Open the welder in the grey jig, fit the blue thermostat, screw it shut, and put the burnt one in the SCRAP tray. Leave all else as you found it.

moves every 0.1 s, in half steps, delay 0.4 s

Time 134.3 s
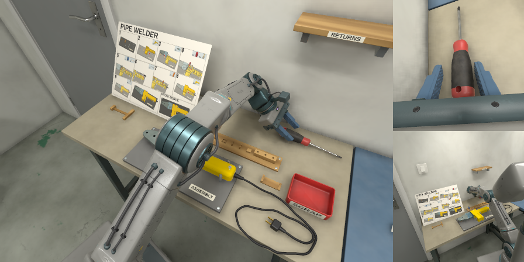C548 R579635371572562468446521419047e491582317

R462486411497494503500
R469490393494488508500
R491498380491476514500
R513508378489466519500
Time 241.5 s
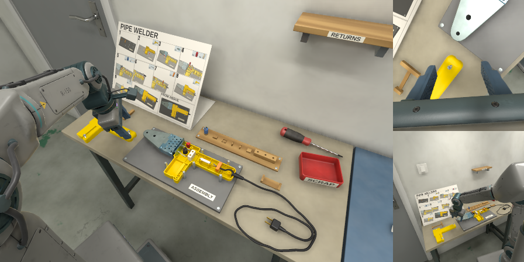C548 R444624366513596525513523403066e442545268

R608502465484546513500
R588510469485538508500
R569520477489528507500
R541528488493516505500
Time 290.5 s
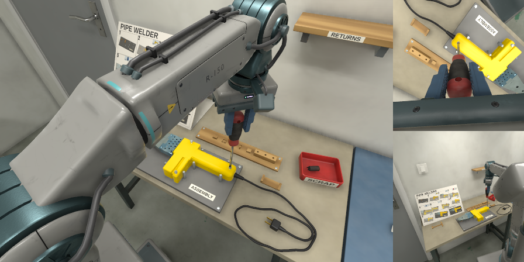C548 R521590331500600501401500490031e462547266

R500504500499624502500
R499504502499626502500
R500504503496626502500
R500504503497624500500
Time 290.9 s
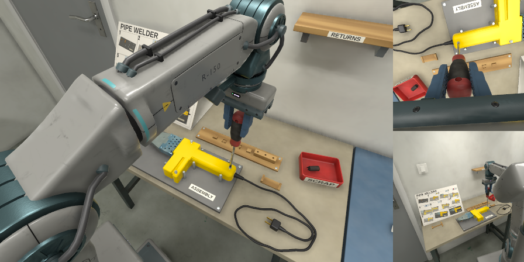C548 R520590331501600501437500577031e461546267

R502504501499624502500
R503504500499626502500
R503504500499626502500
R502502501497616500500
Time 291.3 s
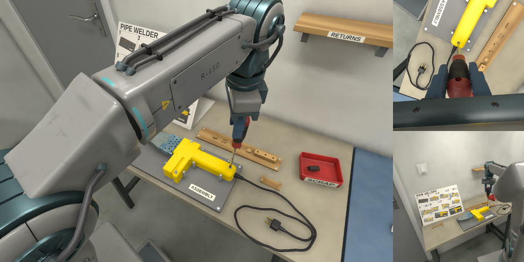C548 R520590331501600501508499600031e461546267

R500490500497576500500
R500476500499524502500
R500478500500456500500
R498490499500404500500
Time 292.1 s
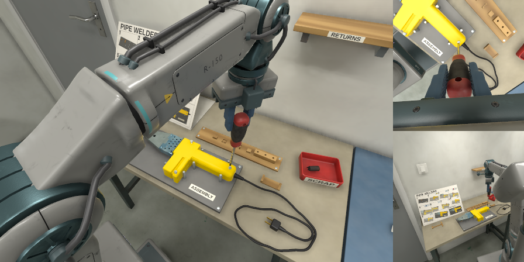C548 R520587332500600500592500539031e462547269

R498500499500372500500
R500502497500372500500
R501500496502374501500
R501500498502374501500
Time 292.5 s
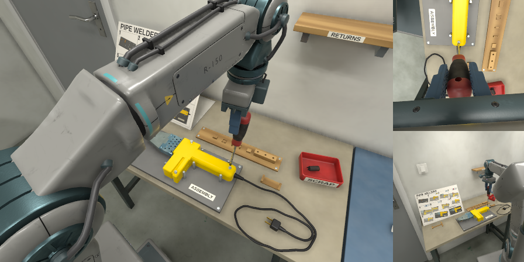C548 R520587331500600500518500598031e462547268

R501500498500372500500
R504500498501372498500
R503500500501372498500e509502492
R503500500500372500500
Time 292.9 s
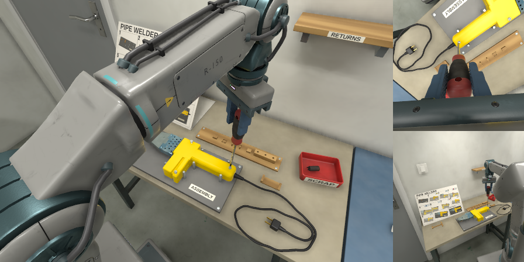C548 R520587331500600500443500582031e462547267

R503500500500372500500
R502500501502372501500
R502500501502372501500
R503502503500372500500
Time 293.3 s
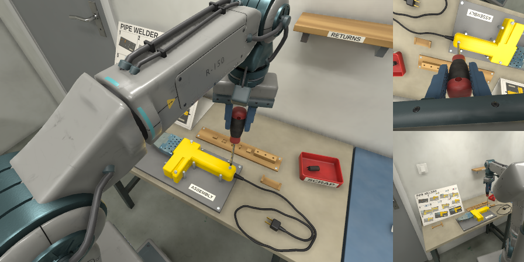C548 R520587331500600500400500496031e464547266

R502500504501372498500
R500500503501372498500e516502490
R500500503500374500500
R502500501500382500500
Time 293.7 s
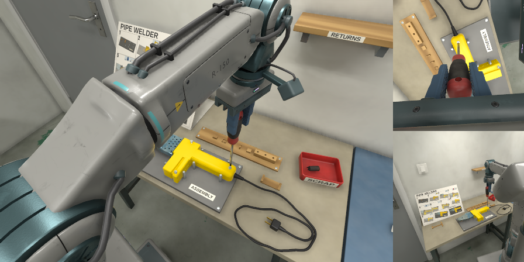C548 R521588331500600500433500426031e465547265

R497500503502422501500
R498498499502468501500
hold
hold
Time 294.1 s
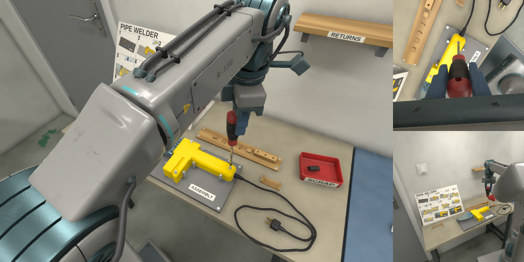C548 R521588331500600500516500401031e469548264

R500512500500514500500
R500522500500532500500
R500518497498568499500
R500506497498602499500
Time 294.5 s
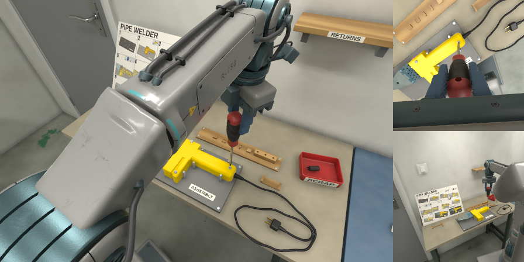C548 R521588331500600500548500412031e470548263

R500504497500620500500
R500504497499624502500
R500504497499626502500
R498504499497626500500
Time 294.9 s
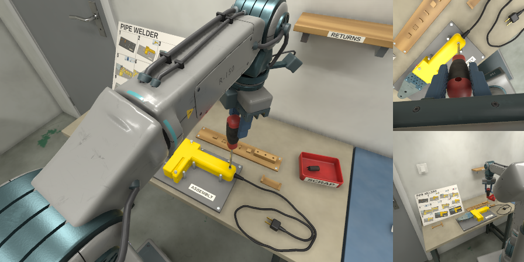C548 R521590331500600500527500404031e468548263

R498504499497626500500
R498504499497626500500
R497504497500626500500
R497504497500624500500
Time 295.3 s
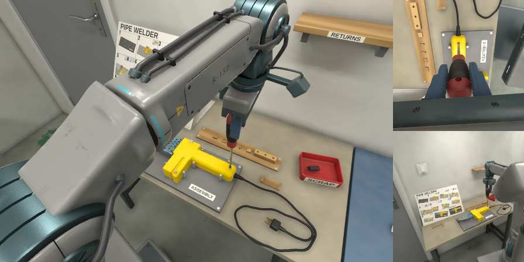C548 R521590331500600501445500417031e465547265

R497504500497624500500
R499504502497626500500
R499504502499626502500
R500504500500626500500e501500498
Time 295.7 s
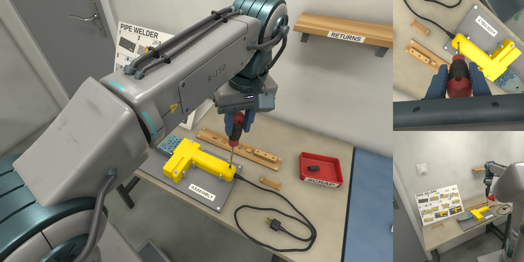C548 R520590330500600501400500501031e462547266

R499504502497626500500
R499504502499626502500
R500504503499626502500
R502504501497624500500
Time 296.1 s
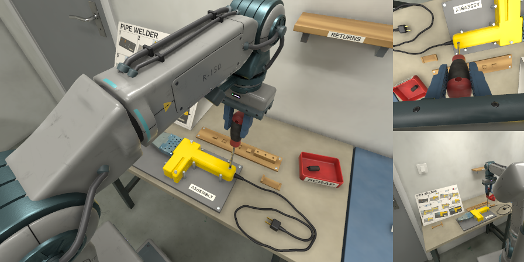C548 R520590331500600501428500570031e461547267

R502504501497624500500
R502504501500626500500
R503504500498626499500
R504502501497618500500
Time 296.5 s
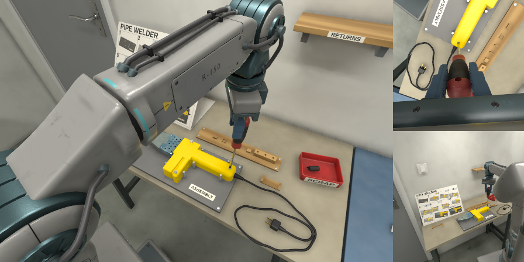C548 R520591331500600501519499598031e461547267

R503490500499578502500
R501476498500524500500
R498476499498456499500
R497490500500404500500
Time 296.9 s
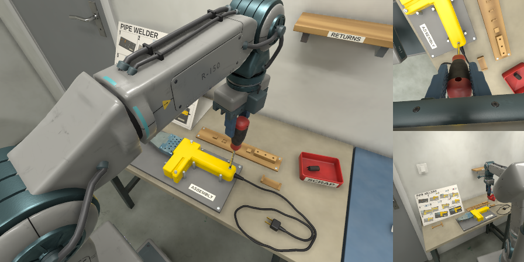C548 R520591332500600501587500549031e461547268

R498500499500378500500
R497500497502374501500
R497500497500372500500e505500491
R500502497500372500500
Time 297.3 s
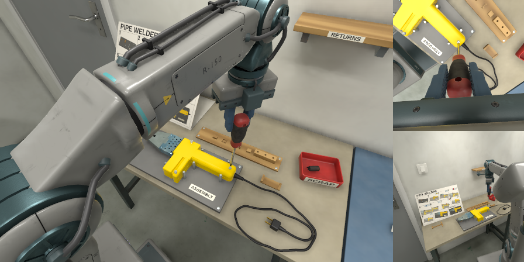C548 R520587331500600500588500548031e462547269

R501500496500372500500
R500500497502372501500
R501500498500374500500
R501500498500374500500
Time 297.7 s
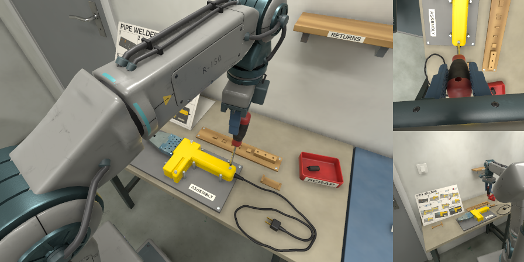C548 R520587331500600500529500596031e462547268

R501500498500372500500
R503500497502372501500
R503500500500372500500
R504500501500372500500e512502492
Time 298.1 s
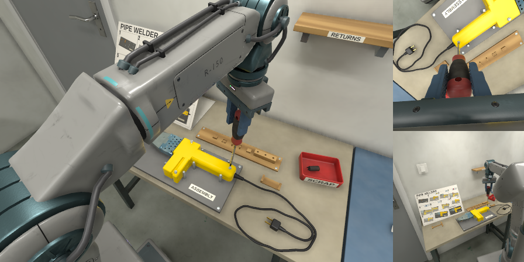C548 R520588331500600500444500583031e462547267

R503500500500372500500
R503500500502372501500
R500500503502372501500
R503500503501372498500
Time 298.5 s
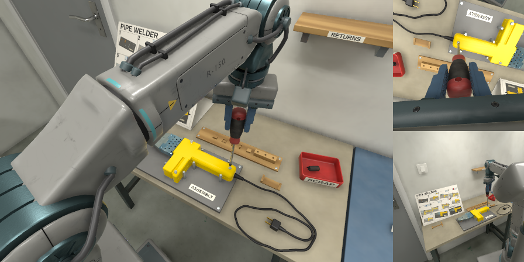C548 R520588331500600500400500496031e464547266

R502500501501372498500e515504489
R500500503500372500500
R500500503502374501500
R499500504502382501500
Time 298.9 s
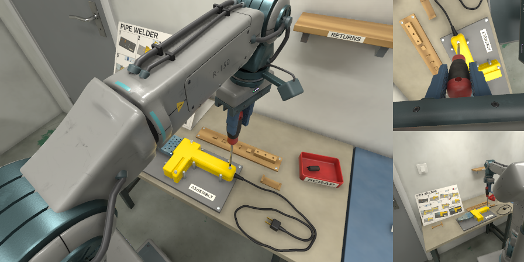C548 R521588331500600500441500419031e466547265

R499500502500422500500
R500500500500468500500
hold
hold
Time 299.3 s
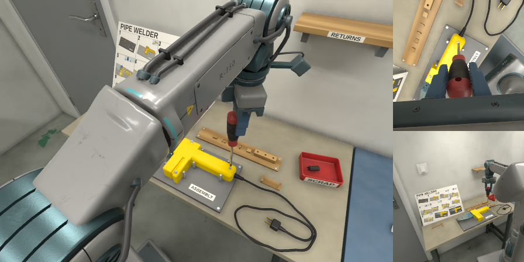C548 R521588331500600500526500403031e470548263

R500512500500514500500
R500520500500532500500
R500518500500568500500
R501506498500600500500
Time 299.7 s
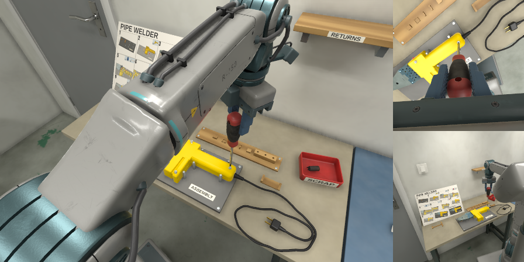C548 R521588331500600500548500412031e470549262

R500504497500620500500
R500504497500624500500
R500504497500626500500
R500504497499626502500
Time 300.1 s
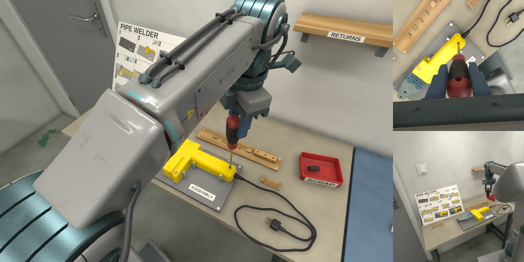C548 R521591331500600500517500401031e468548263

R498504499499626502500
R497504497497626500500
R496504499497624500500
R496504499499624502500
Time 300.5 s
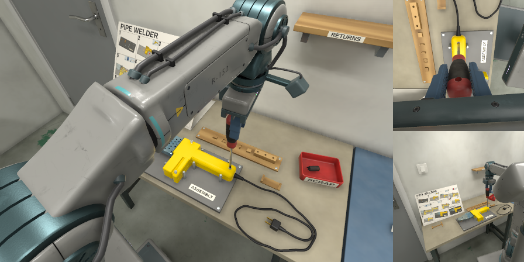C548 R521591331500600501445501417031e465547265

R497504500499626502500
R497504500499626502500
R497504500499626502500e503500500
R497504500499626502500
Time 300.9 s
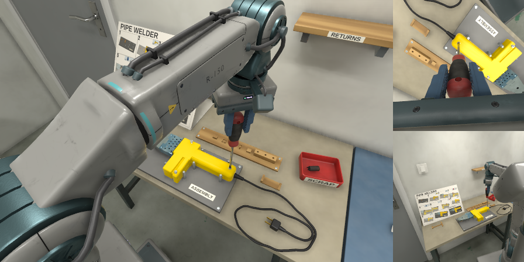C548 R520591330500600500401501489031e462547266

R499504502499626502500
R499504502499624502500
R500504503499624502500
R500504503499626502500
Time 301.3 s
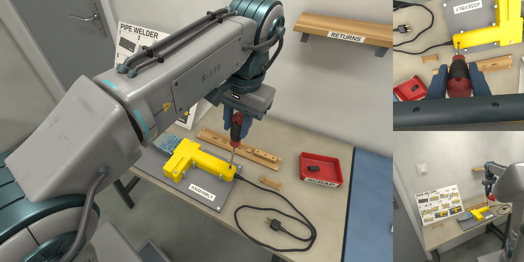C548 R520591331501600500437500577031e461547266

R500504503499626502500
R502504501499626502500
R503504503499624502500
R503502503499616502500
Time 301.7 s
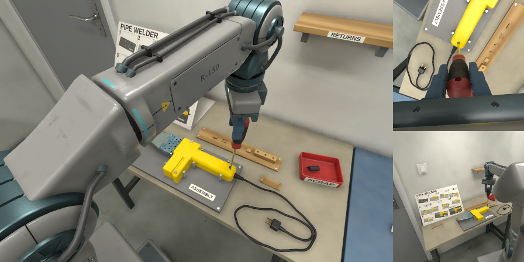C548 R520591331500600501519499598031e461547267

R502488501500576500500
R500476500500524500500
R498478499500456500500
R498490499500404500500
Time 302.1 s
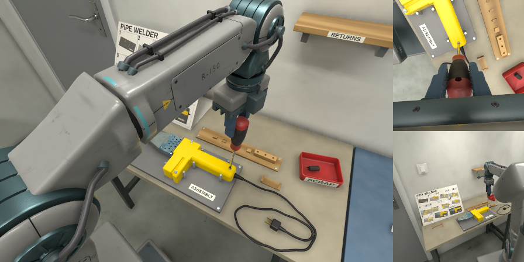C548 R520591332500600500587500549031e461547268

R497498497500378500500e505500491
R498500496500374500500
R499502494500374500500
R498502499500372500500
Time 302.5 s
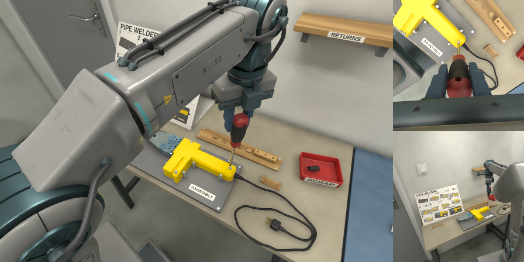C548 R520588332500600500592500539031e461547269

R498500499500372500500
R501500496500372500500
R501500496502374501500
R503500497500374500500
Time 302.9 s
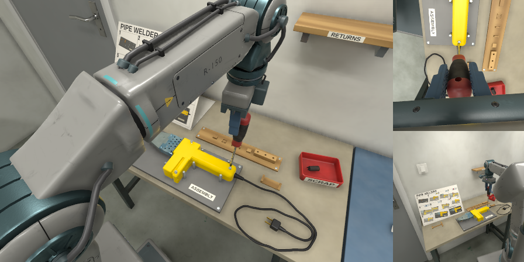C548 R520588331500600500518500598031e462547267

R503500500500372500500
R503500500500372500500
R503500500500372500500e512502492
R504500498500372500500
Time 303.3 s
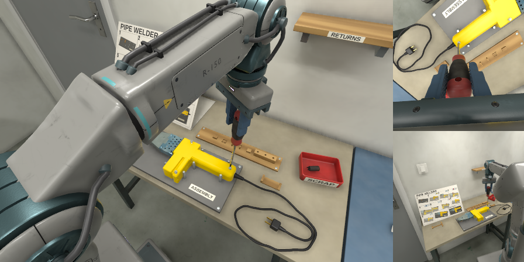C548 R520588330500600500435500576031e462547266

R503500500500372500500
R502500501502372501500
R503500503502372501500
R503500503501372498500
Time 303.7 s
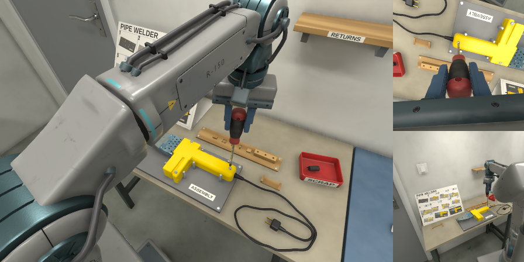C548 R520588330500600500400500496031e464547265

R502500504501372498500e516504490
R499500504500372500500
R502500501500374500500
R499500504502382501500
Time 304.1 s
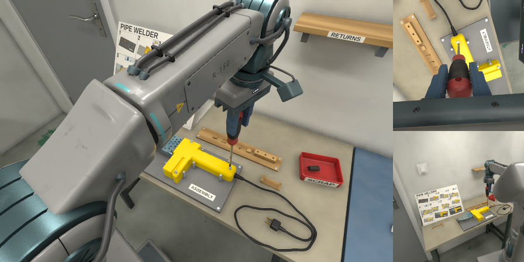C548 R521588331500600500441500419031e466548264

R497500503502422501500
R502500501500468500500
R498498499500494500500
hold
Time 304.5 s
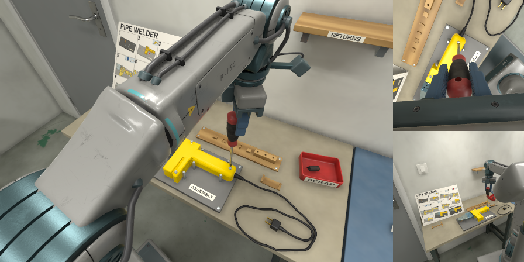C548 R521588331500600500526500403031e470549262

R500500500
R500502500500502500500
R500512500500514500500
R500520497500532500500
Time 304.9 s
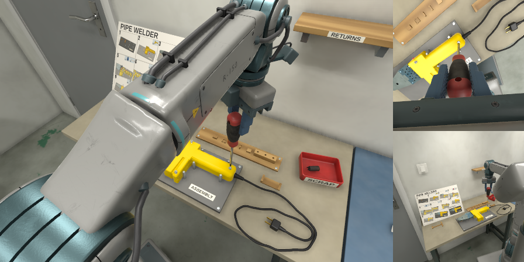C548 R521588332500600500548500413031e471549262

R500516497500568500500
R500506497498600499500
R500502497497620500500
R500504497499624502500
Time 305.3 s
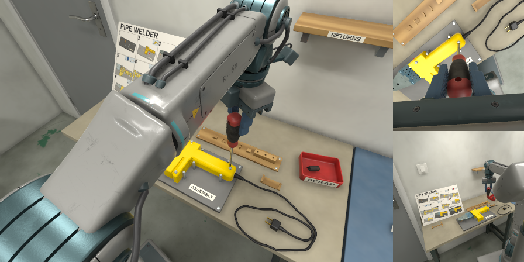C548 R521589332500600500545500411031e470549262

R499504494500626500500
R498504496497624500500
R498504499497624500500e496498502
R498504499499624502500
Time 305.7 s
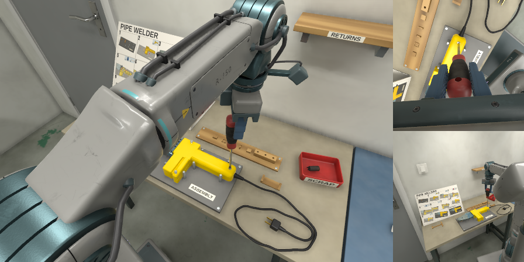C548 R521591331500600500485500401031e467548264

R498504496499626502500
R497504497497624500500
R496504499497624500500
R497504500499624502500
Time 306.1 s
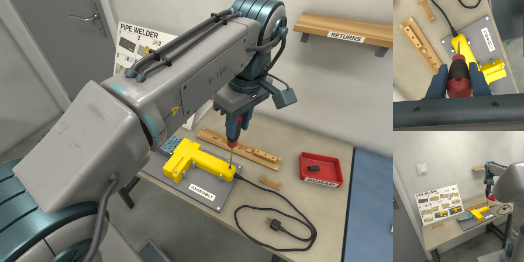C548 R521591331500600500414501448031e464547265

R497504500497626503500
R499504502497624503500
R499504502499624502500
R499504502499624502500
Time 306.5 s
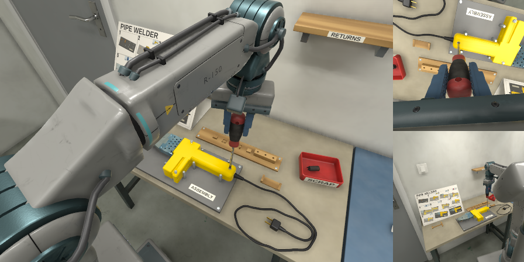C548 R520591330501600501405500533031e461546265

R499504502499626502500
R500504503499626502500
R500504503499624502500
R503504503499624502500e510504501
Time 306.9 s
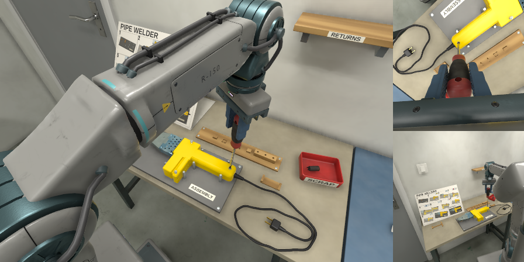C548 R520591331501600501465499594031e461546267

R503504503499624502500
R504502501499616502500
R502488501499576502500
R500476500500524500500
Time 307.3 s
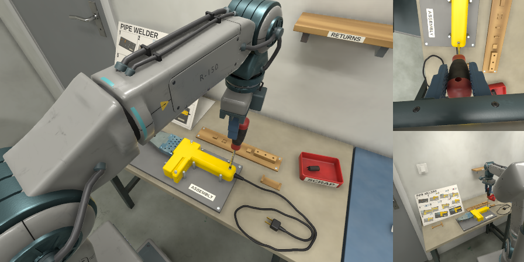C548 R520591331501600501550499587031e460546268

R498478499500456500500
R498490499500404500500
R497500497500378500500
R498500496500374500500
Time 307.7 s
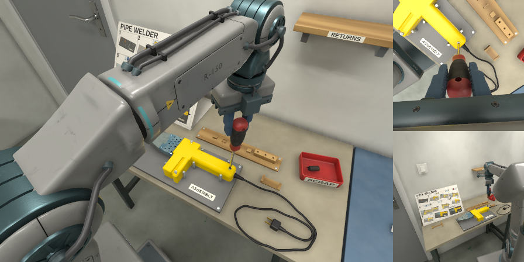C548 R520591332500600500596500530031e462547268

R497500497500372500500
R500500497500372500500
R500500497502372501500
R500500497502372501500
